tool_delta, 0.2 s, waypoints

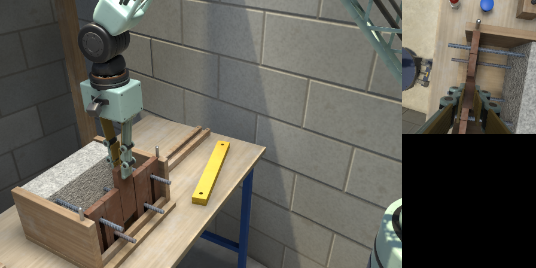R -211 577 820, 0 100 0, -87 0 50, 17. Camera 814, 0 50 86, 100 1 0

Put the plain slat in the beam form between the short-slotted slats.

R500500541499500500484
